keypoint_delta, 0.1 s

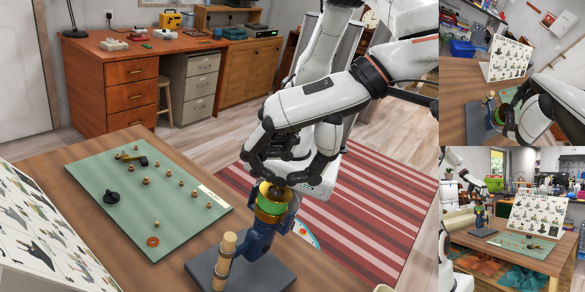R 142 298 386, -1 100 1, -100 -1 9, 6, tips 24 46 155, 25 84 157, 9 62 94, -14 60 83, -31 58 76. Base. Camera 520, 8 53 84, 99 -15 0

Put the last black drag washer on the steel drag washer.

R500503500494500500506500499t500503499i501496498m500500500r500500499l501500500 B500500500
